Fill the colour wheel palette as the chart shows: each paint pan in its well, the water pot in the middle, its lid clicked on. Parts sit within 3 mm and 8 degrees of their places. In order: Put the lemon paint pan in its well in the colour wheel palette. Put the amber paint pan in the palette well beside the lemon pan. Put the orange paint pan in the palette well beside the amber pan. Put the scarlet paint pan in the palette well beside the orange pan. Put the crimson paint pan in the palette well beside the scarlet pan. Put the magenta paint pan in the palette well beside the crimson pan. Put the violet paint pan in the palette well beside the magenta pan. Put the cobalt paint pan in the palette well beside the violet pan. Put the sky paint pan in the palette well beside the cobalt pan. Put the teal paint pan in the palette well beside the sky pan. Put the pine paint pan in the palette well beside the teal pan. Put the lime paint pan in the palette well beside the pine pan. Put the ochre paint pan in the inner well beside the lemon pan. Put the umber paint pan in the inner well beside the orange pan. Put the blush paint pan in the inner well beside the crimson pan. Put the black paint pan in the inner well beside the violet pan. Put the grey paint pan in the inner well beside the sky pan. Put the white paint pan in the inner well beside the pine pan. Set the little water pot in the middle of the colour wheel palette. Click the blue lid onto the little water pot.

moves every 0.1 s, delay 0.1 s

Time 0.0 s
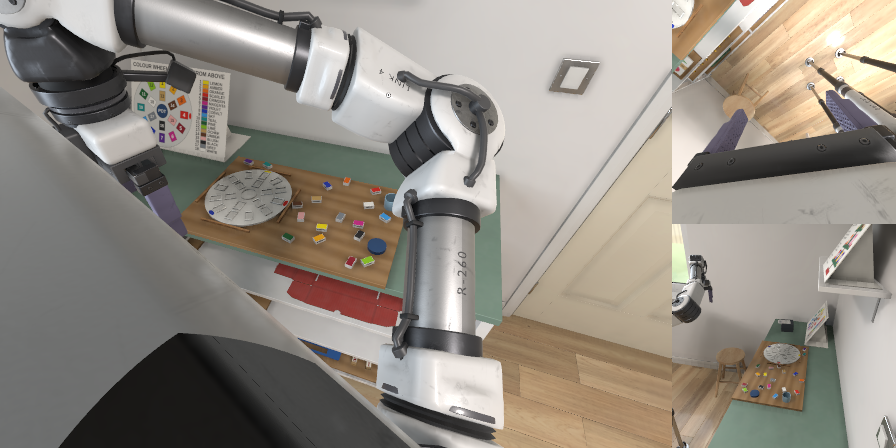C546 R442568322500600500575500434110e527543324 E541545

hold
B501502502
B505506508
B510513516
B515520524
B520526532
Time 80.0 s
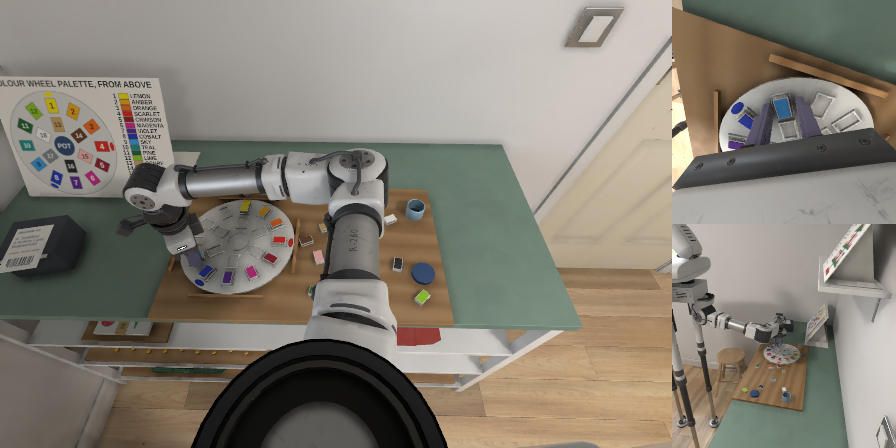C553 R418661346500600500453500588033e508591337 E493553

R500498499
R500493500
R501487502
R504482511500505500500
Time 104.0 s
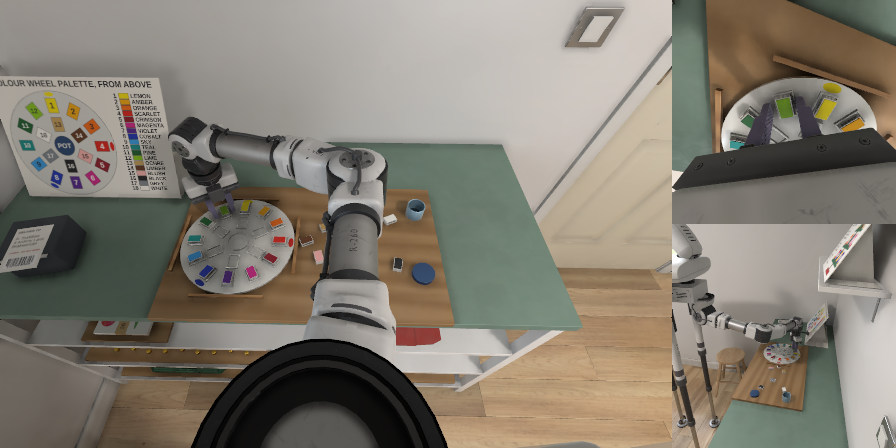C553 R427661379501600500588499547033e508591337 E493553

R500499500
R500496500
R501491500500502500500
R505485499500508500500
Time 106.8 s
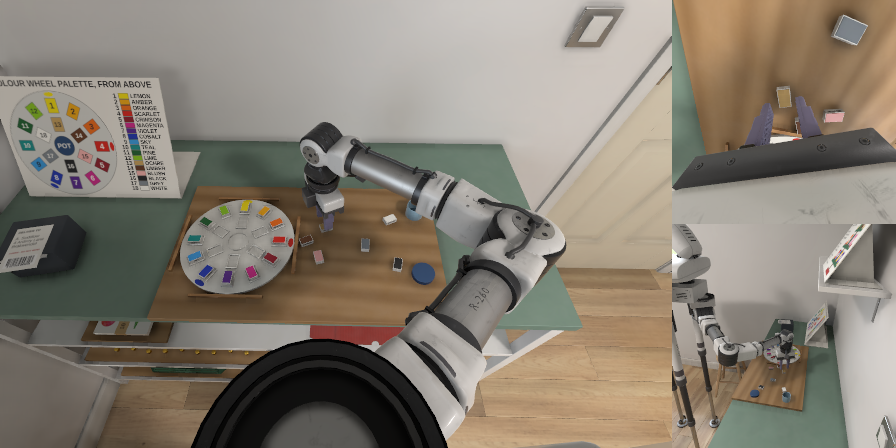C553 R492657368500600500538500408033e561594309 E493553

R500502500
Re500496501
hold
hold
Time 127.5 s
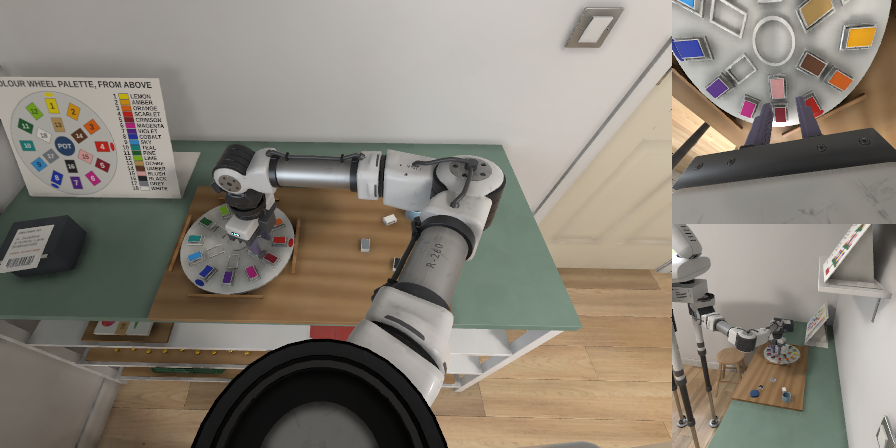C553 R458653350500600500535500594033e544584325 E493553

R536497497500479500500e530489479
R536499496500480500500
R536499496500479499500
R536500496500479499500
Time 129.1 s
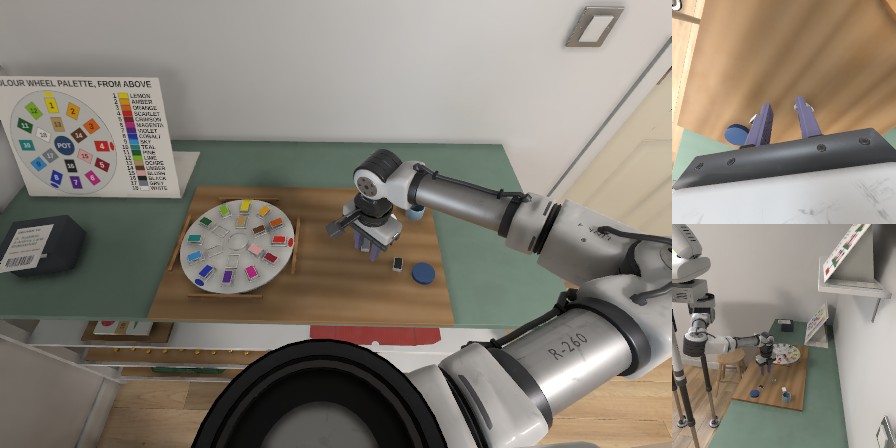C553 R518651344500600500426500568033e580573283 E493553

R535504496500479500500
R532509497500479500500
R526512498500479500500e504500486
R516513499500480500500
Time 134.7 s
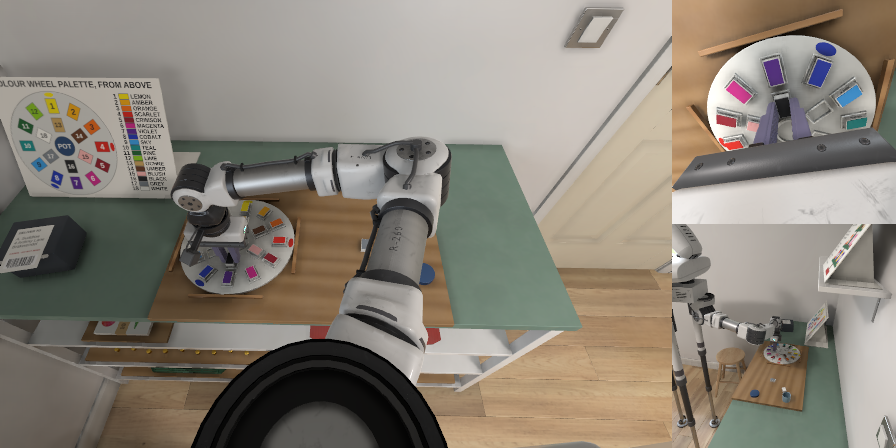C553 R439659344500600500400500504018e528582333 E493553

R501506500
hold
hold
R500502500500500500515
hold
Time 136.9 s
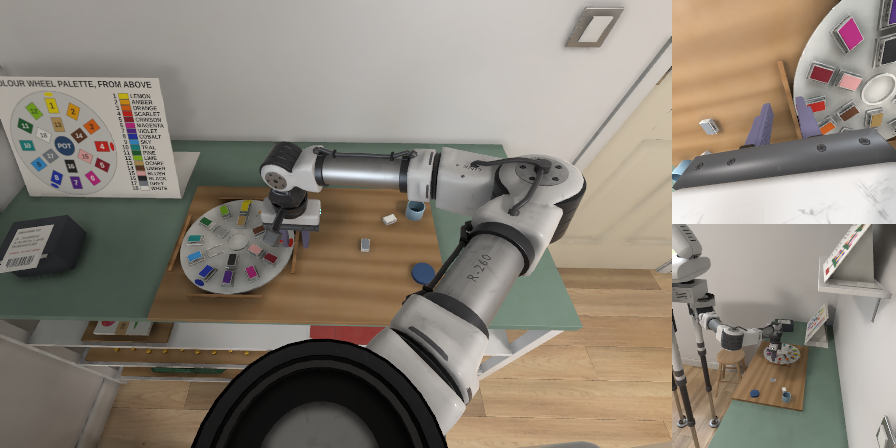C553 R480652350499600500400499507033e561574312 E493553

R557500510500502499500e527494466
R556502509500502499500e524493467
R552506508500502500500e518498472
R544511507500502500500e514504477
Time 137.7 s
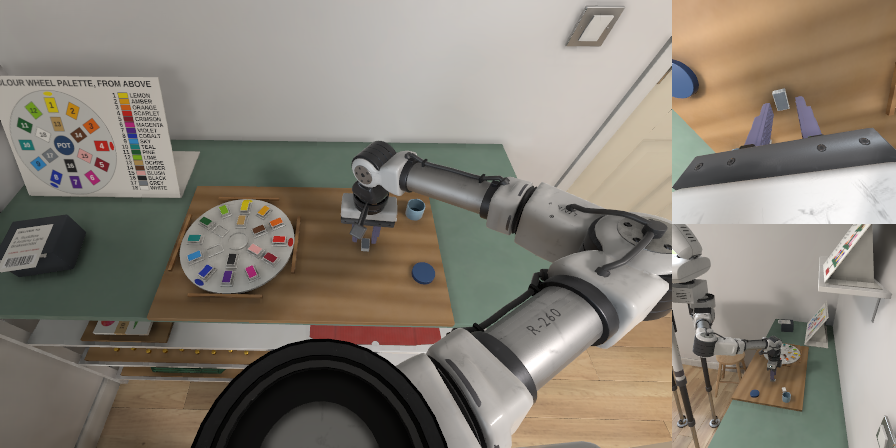C553 R516657355499600500401499511033e576574291 E493553

hold
hold
R499504500500499500500
R499509500
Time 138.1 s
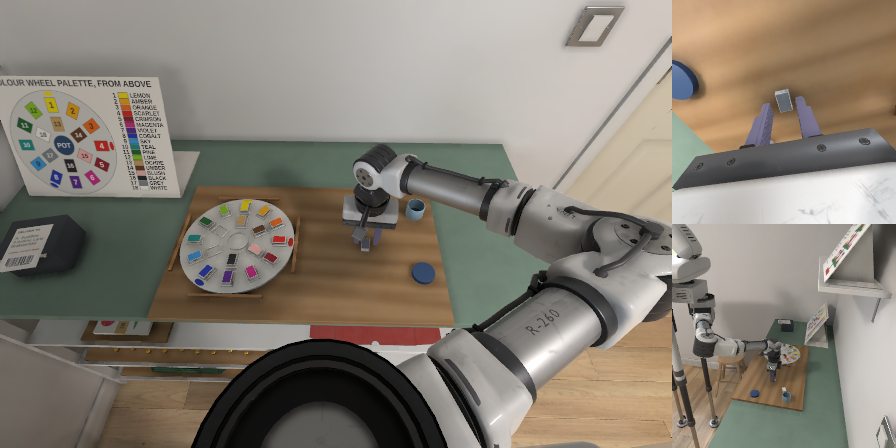C553 R516658355500600500401500512033e576575291 E493553

R499511500500499500500
R500508500
R500504500
hold
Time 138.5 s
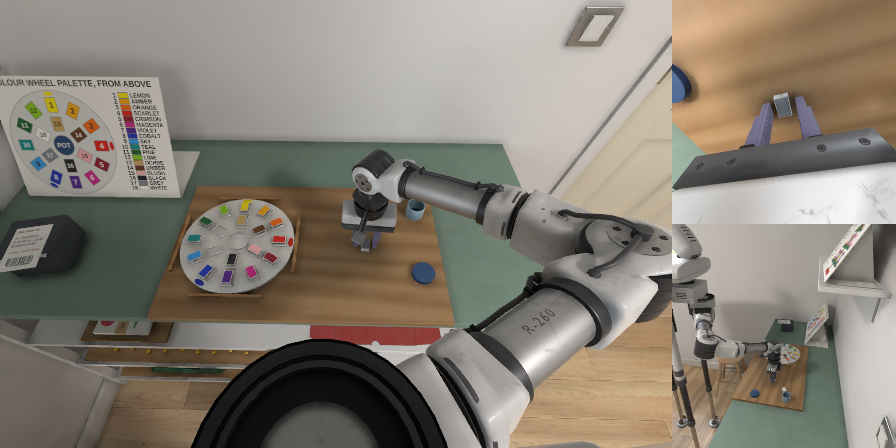C553 R516662355500600500401500511033e576577292 E493553

hold
R500500500500500500467
hold
hold
hold
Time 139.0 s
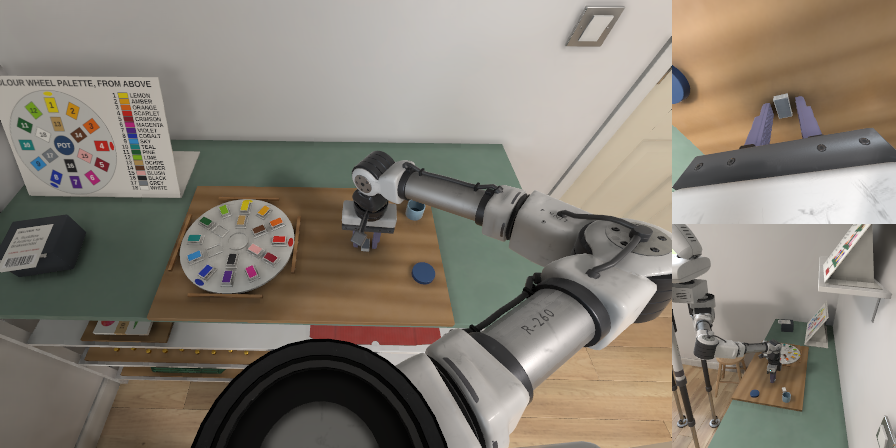C553 R516662355500600500401500511029e576577292 E493553

hold
hold
R500499500
R500493500
R498485500
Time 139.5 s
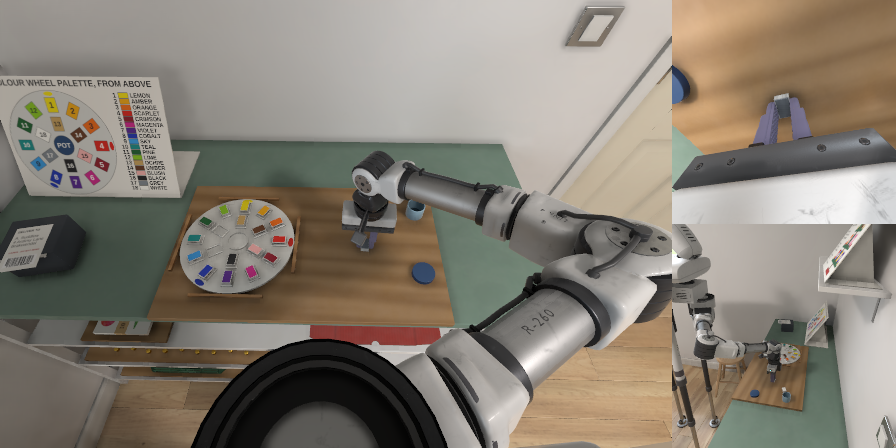C553 R516662355500600500401500511018e576577292 E493553

R489476500500503500500
R477471499500507500500e495485509
R461476498500512500500e487488521
R449486497500515500500e481493530
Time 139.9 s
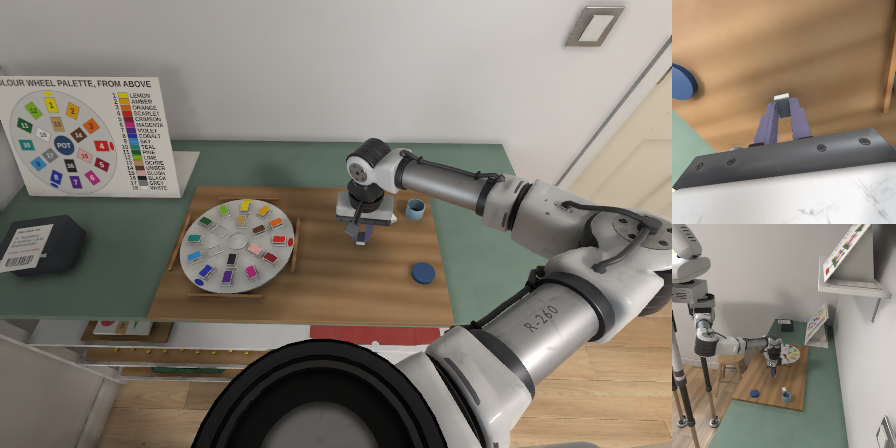C553 R512653355500600500401500515018e575573293 E493553

R442495497499517500500e474501537
R441498497500517501500e471503537
R441501496500517501500
R441499497500517501500
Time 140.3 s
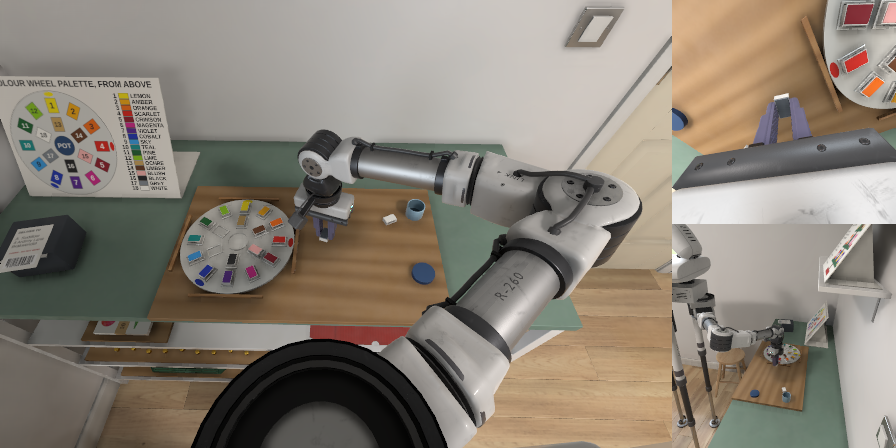C553 R490650354500600500407500537018e566572307 E493553

R441501497500517500500e460506536
R441500497500517500500e458504534
R441500497500517500500e455505532
R441499497500518501500e455505528
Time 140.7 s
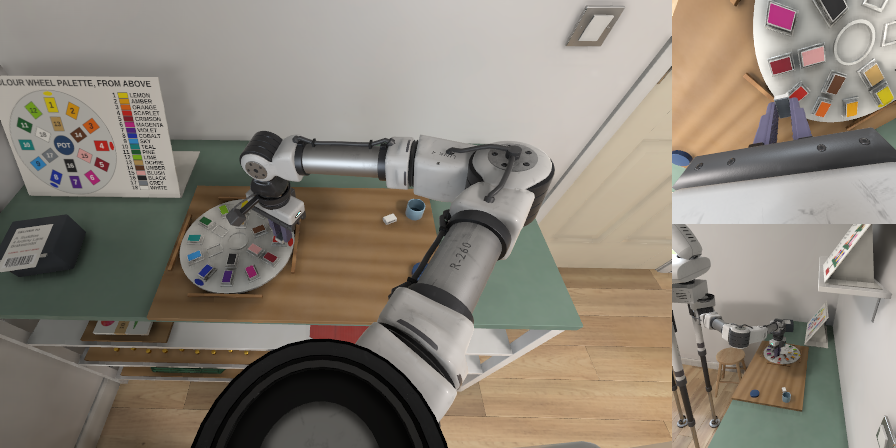C553 R466650353501600500419500558018e550574322 E493553

R442501497500518501500e453507525
R443502497500517501500e451506522
R447505497500517500500
R454508498500517500500
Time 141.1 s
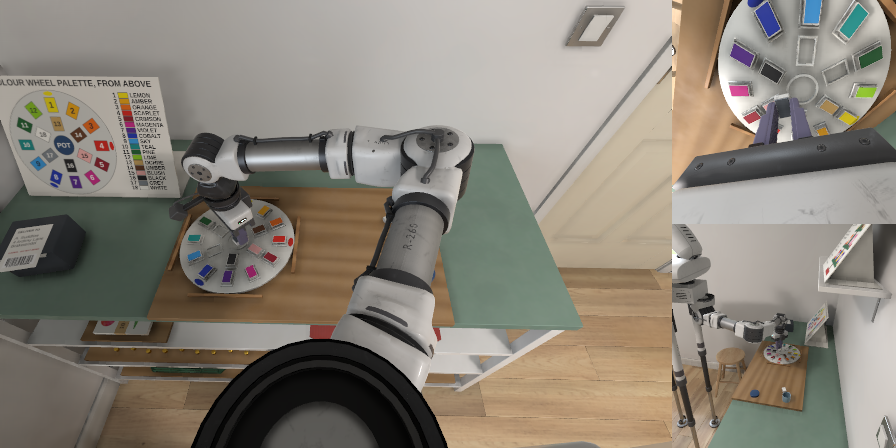C553 R442650351500600500435500576018e530577332 E493553

R468512499500514500500
R482513499500510501500
R493509500
R498504500500502500500
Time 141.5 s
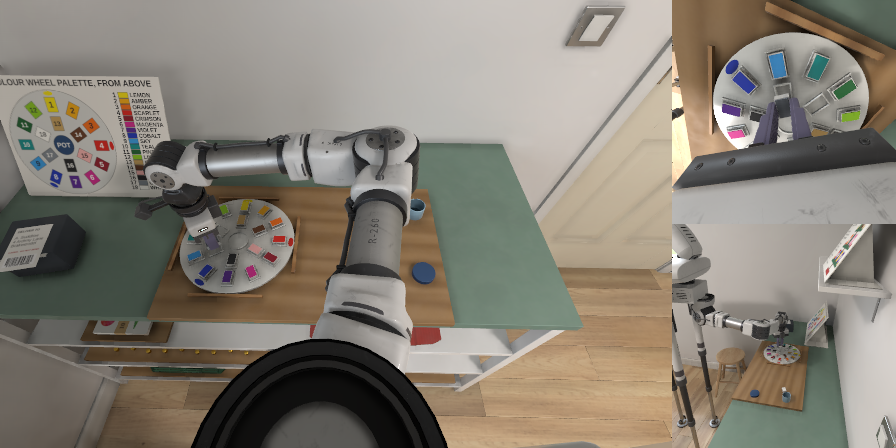C553 R428654351500600500452500587018e517581336 E493553

hold
R501500500500500500500
R501500500
R501504499
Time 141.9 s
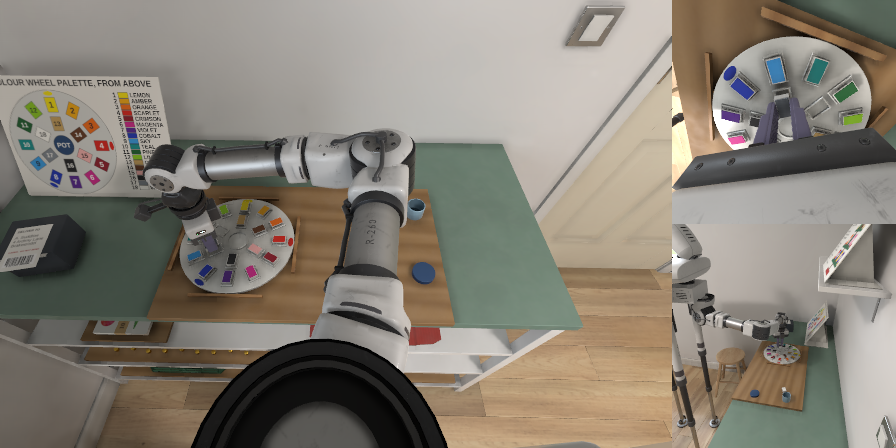C553 R428655351500600500453500588018e517582337 E493553

R500509499
R500511500
R500510500
R500507501e499500500
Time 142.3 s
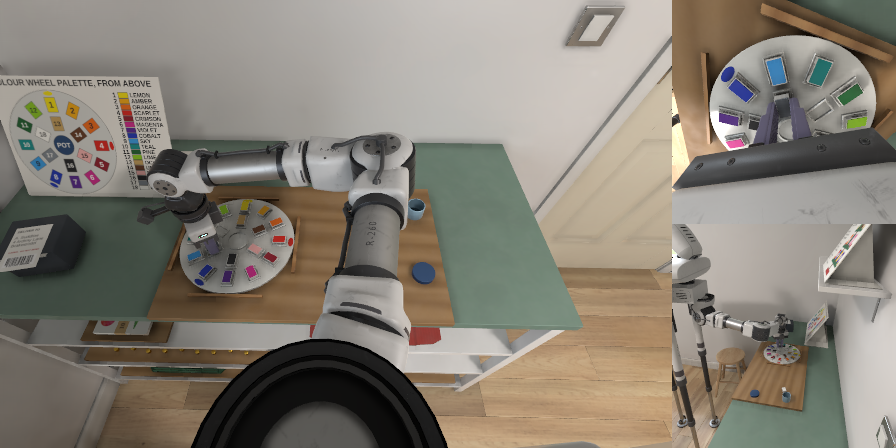C553 R428658350500600500453500588018e517583336 E493553

R500505501
R500503501
hold
hold
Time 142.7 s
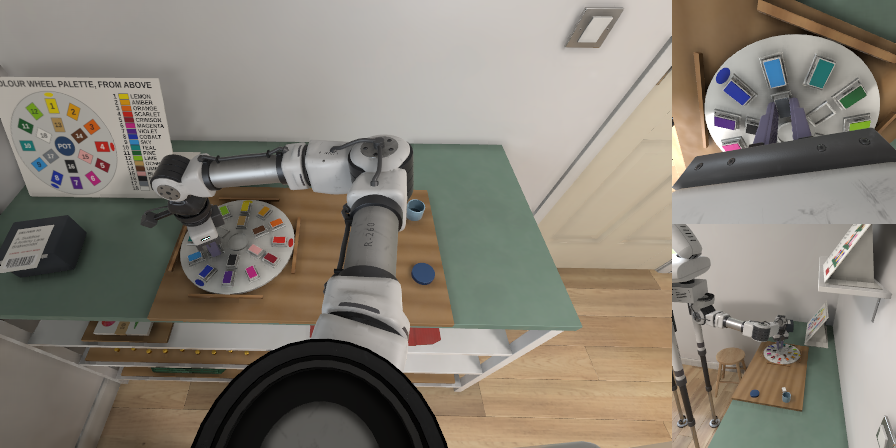C553 R428660351500600500453500588018e516584337 E493553

R500502500500500500515
hold
hold
hold
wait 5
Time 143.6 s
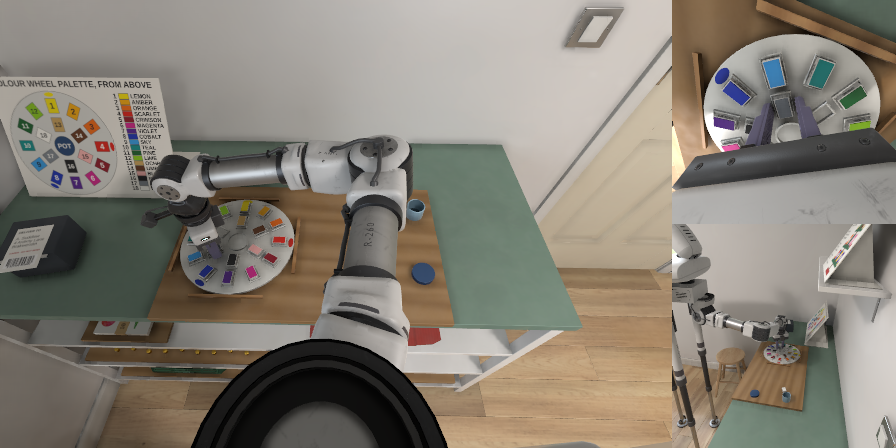C553 R428661351500600500453500588033e516584336 E493553

hold
R500495500
R500489500
R507483502
R520480504
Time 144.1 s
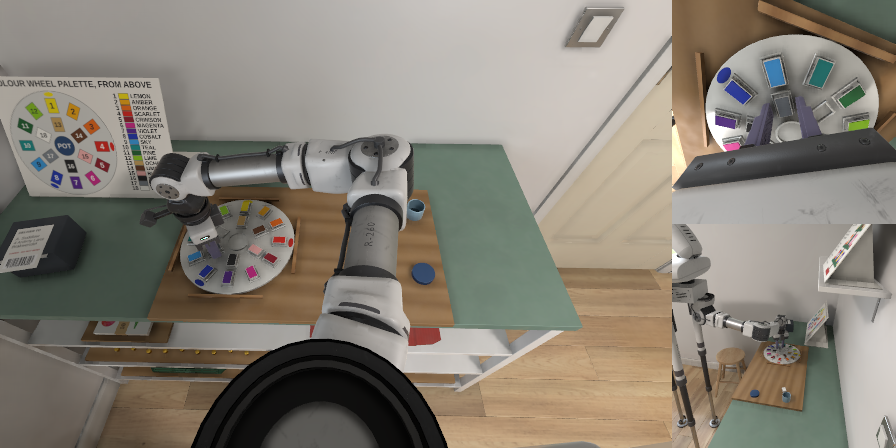C553 R428659351500600500453500588033e516584336 E493553

R535482508500501500500
R546489510e542489487
R552496512500501500500e543491484
R554499512e544492481
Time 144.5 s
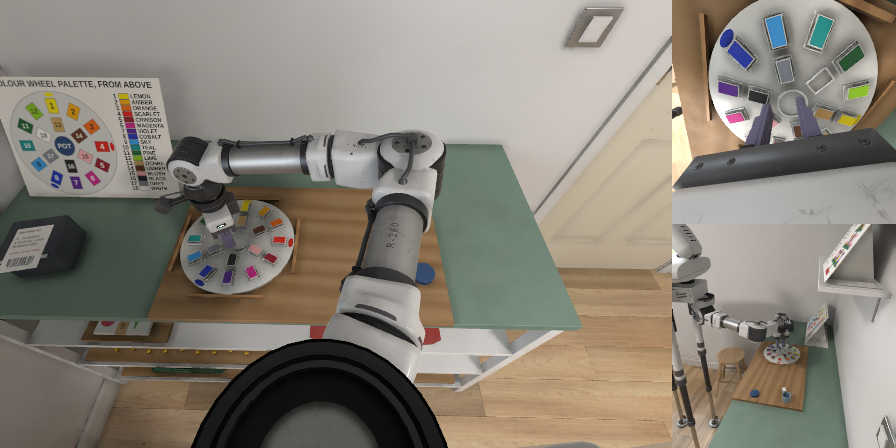C553 R440652354500600500454500589033e528580333 E493553

R555499512
R555500512500501500500
R554499513
R554500512500501499500e535494475
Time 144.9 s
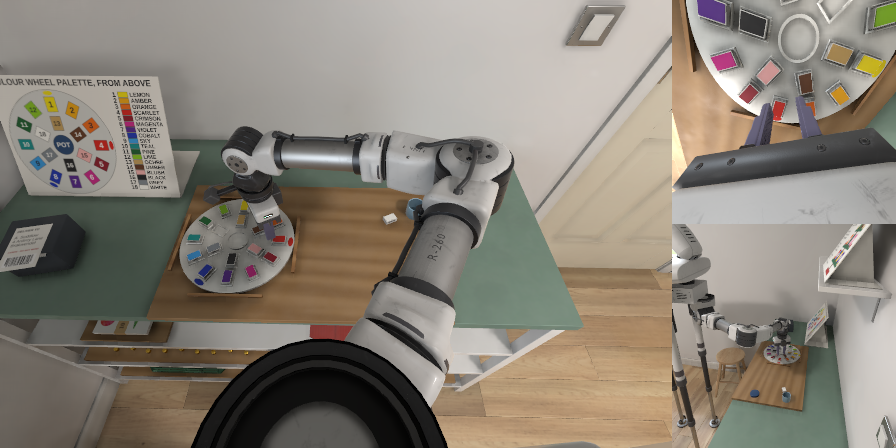C553 R462651359499600500454500589033e546577324 E493553

R554500512500501499500e532493475
R554500512e528495475
R554500512500501500500e527499474
R555500513e524498475
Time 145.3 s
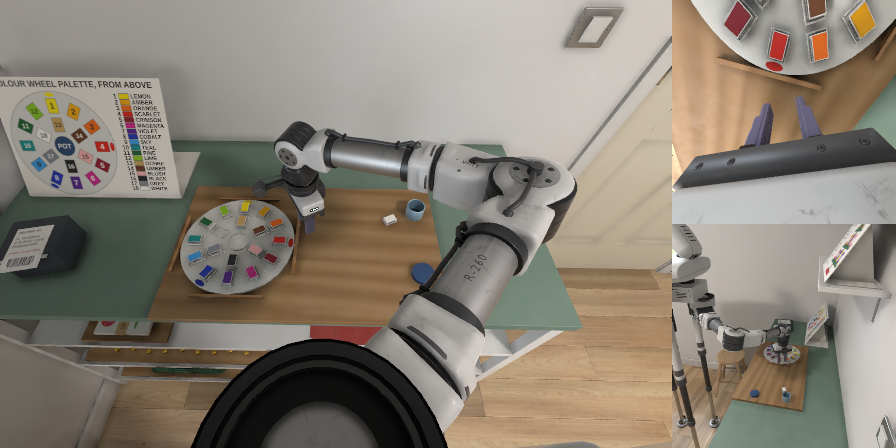C553 R484652364500600500456500590033e559576314 E493553

R555500513500501500500e522498476
R554500512500501499500e518498478
R554500512500501499500e517499478
R554501512e515500480
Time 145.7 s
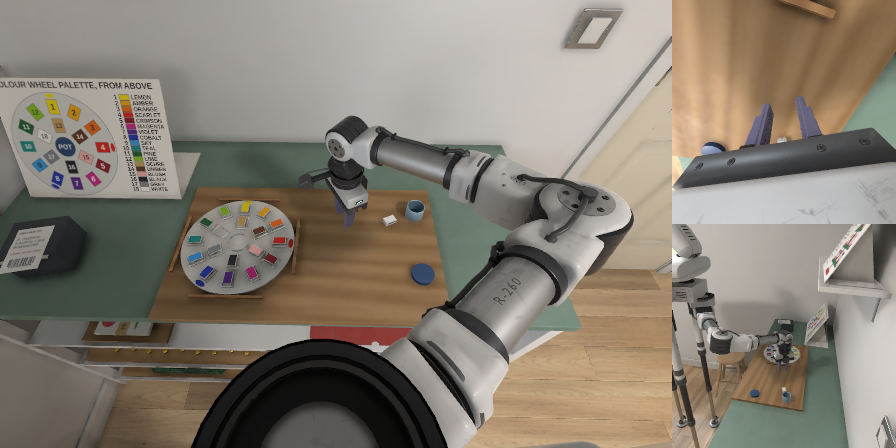C553 R506652369500600500457500590033e568576304 E493553

R552503511500501500500e512502483
R546509510e509503487
R535513508500501500500
R521515506
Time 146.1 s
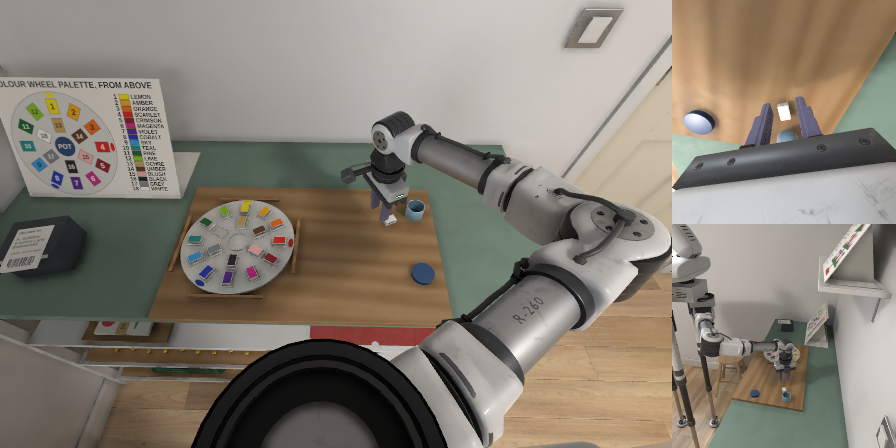C553 R527654373499600500458500591033e573576297 E493553

R509512503
hold
hold
hold
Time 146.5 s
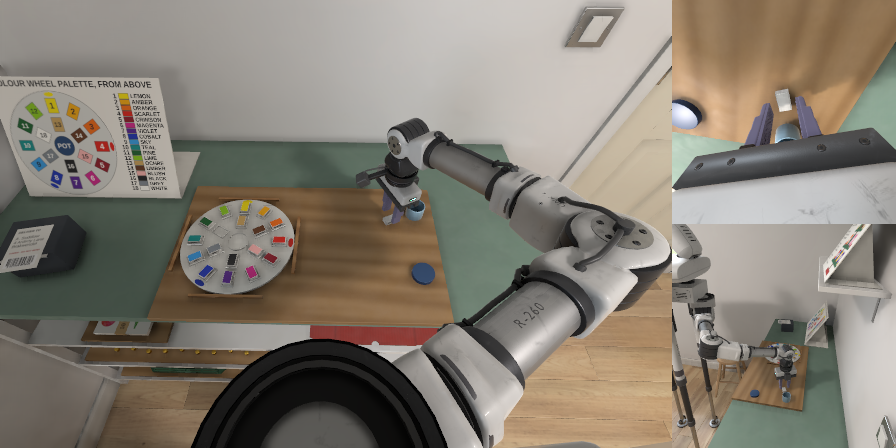C553 R533658375499600500458500591033e574579295 E493553

R500506500500501500500
R500511500
R500512500500501500500
R500509500
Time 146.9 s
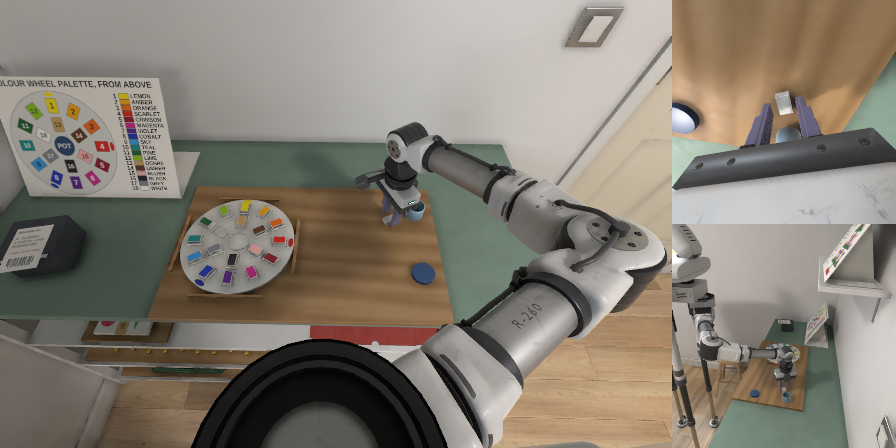C553 R533661374499600500459500591033e574580296 E493553

hold
R499502500
hold
R500500500500500500467
R500500500
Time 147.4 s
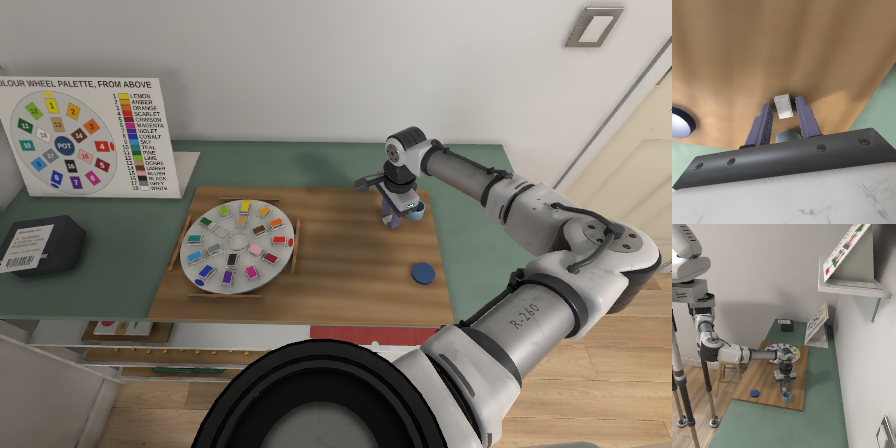C553 R533662374500600500459500591033e574581296 E493553

hold
hold
hold
hold
R500496500
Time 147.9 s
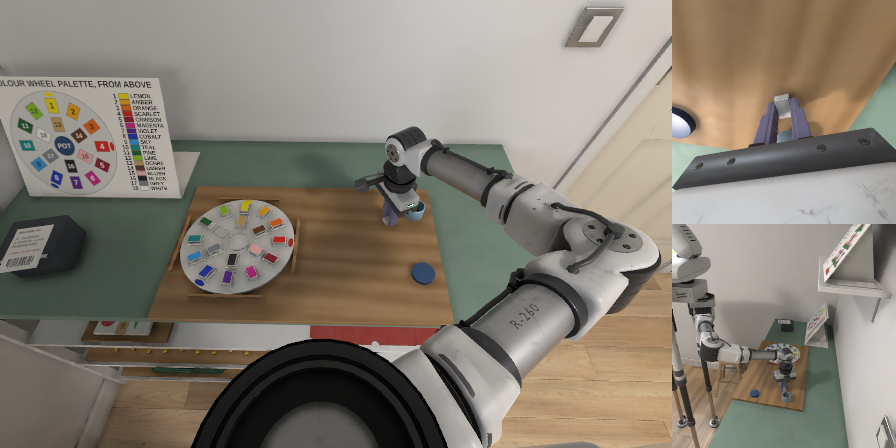C553 R533662374500600500459500591018e574582296 E493553

R500489500
R495481500500502500500e500486501
R486473498500504500500
R472473497500507500500
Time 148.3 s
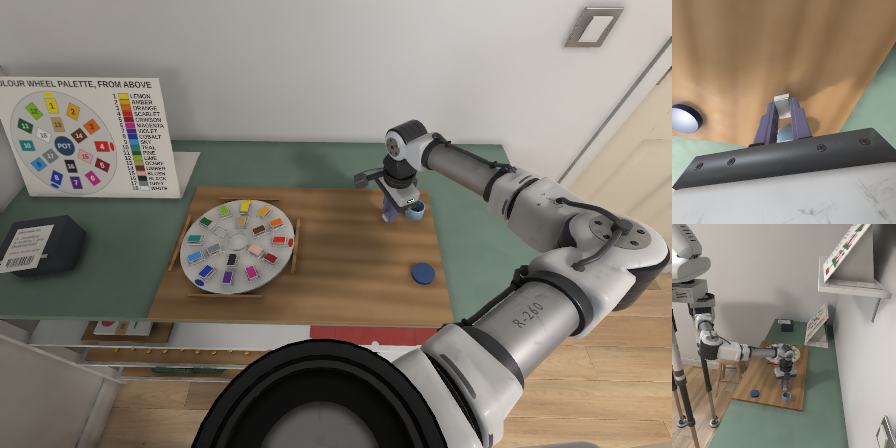C553 R531657374500600500461500592018e574579296 E493553

R458481496500511500500
R449490496500513500500e486494520
R446496495499514500500e483497524
R445499494499514500500e481501525
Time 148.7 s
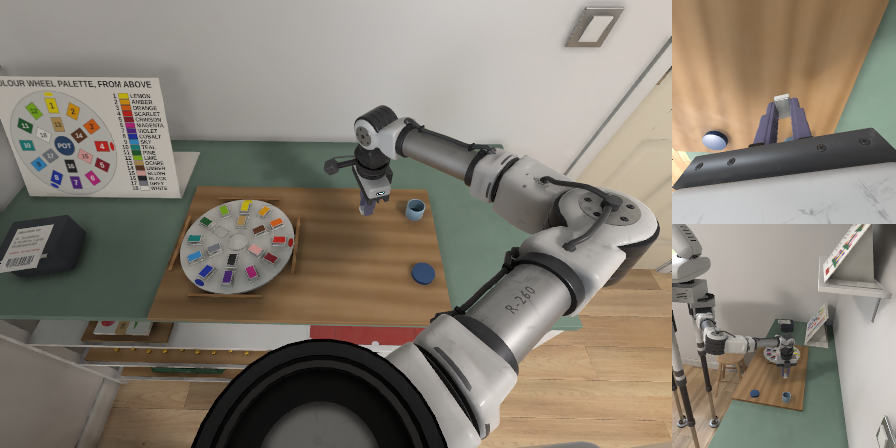C553 R514650373500600500475500597018e570574301 E493553

R444500494500514501500e478502525
R444501495500514501500e476502526
R445499495500514500500e472502528
R445500495500514500500e472503526
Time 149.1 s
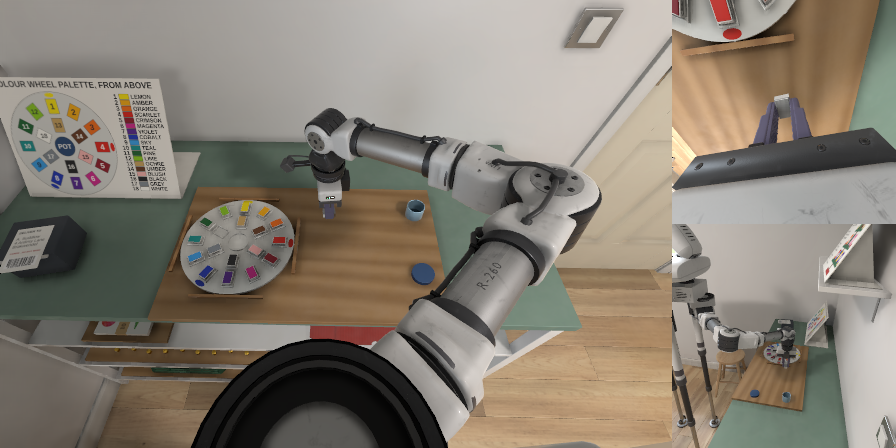C553 R492650371500600500495500600018e562575311 E493553

R445500495500514501500e469503526
R445500495500514501500e466503526
R445499495500514500500e465503526
R445500495500513500500e461503524
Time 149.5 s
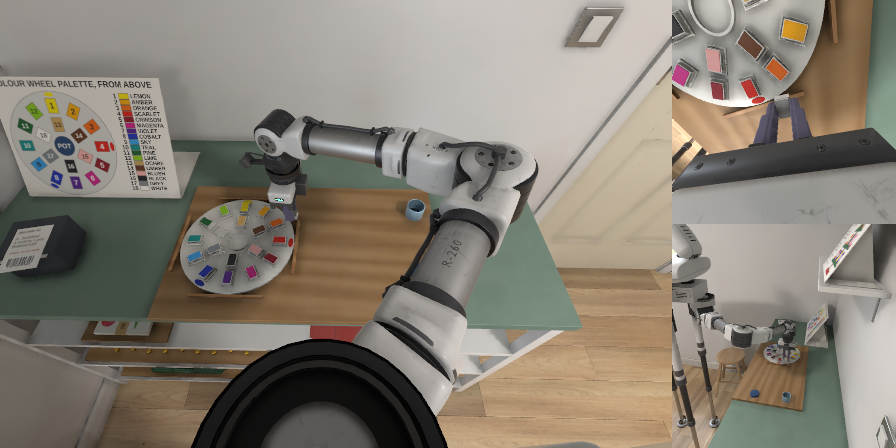C553 R469650368500600500515500599018e549576322 E493553

R445500495500513500500e460503522
R445500495500514501500
R445501495500514501500
R448503495500514501500e457505515
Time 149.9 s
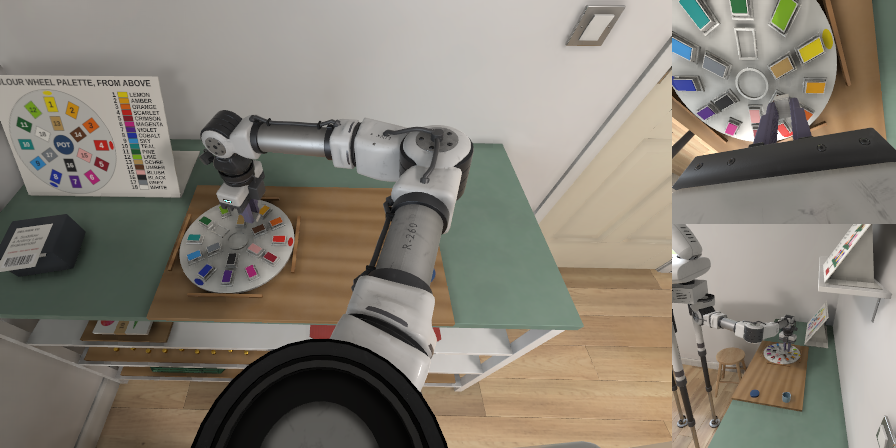C553 R447649366500600500534500594018e533577331 E493553

R452507495500514500500e459505512
R463510496500512500500e468504508
R477515498500510500500
R490511500500506501500
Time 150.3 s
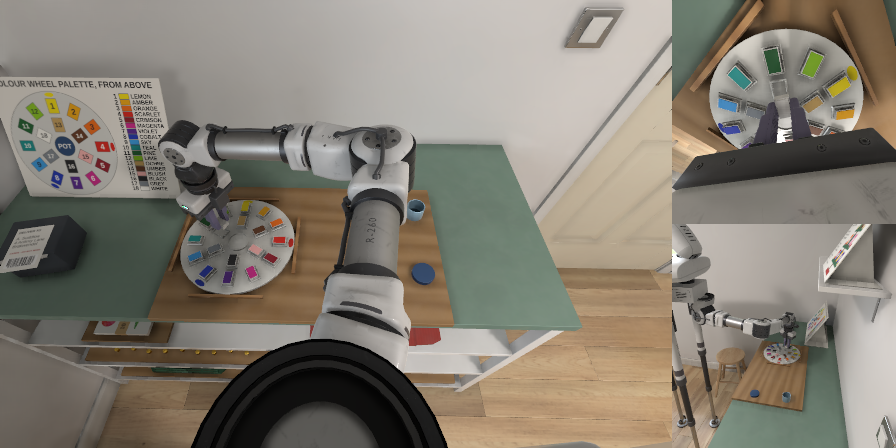C553 R429653364500600500550500587018e516580337 E493553

hold
R500501500
hold
hold
R500505500
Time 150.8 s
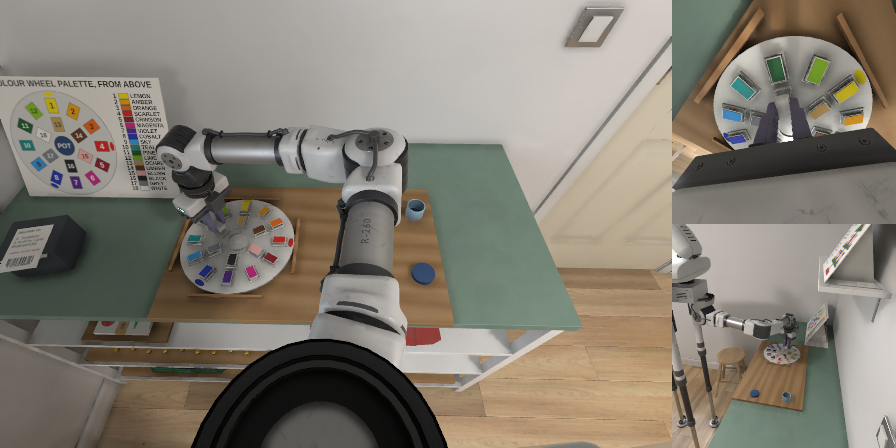C553 R428655364499600500553501585018e514582337 E493553

R500509501
R500511501
R500510500
R500508499
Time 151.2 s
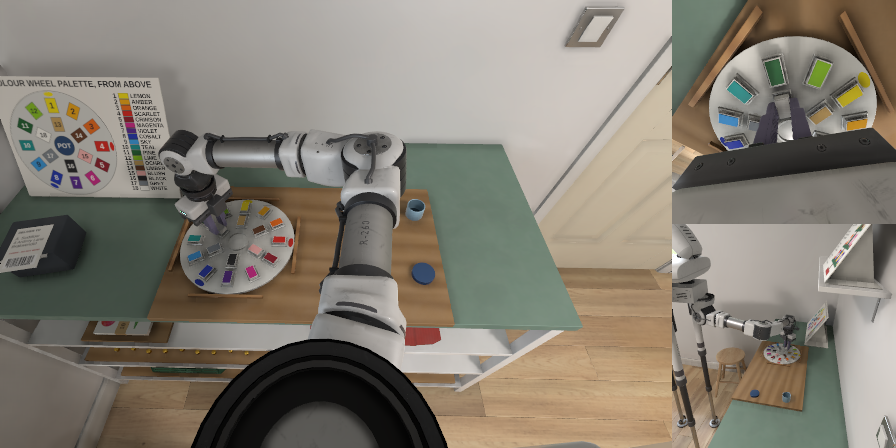C553 R428659365500600500553501585018e513583337 E493553

R500505499
hold
hold
R500502500500500499515
hold
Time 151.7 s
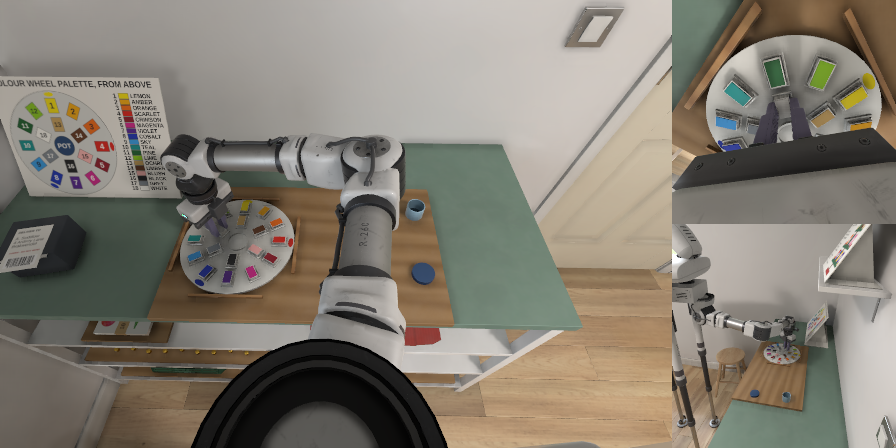C553 R428660364500600500553500585018e513585337 E493553

hold
hold
hold
R499501499
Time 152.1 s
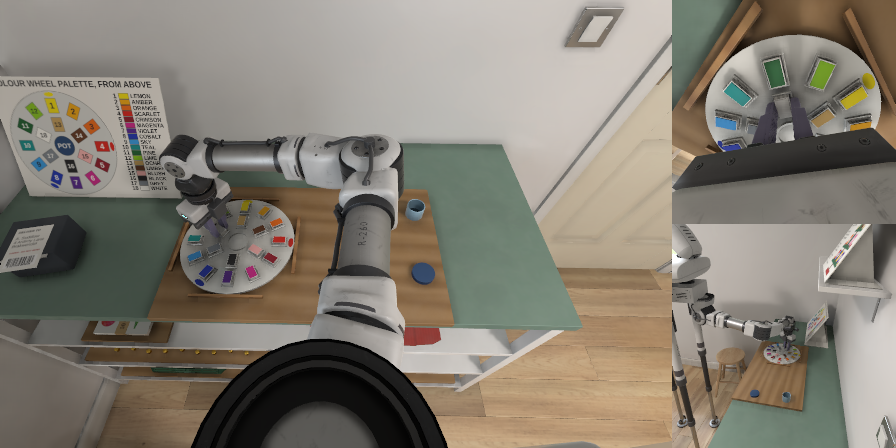C553 R428661365501600500553500585028e513584337 E493553

hold
hold
R500496500
R500489500
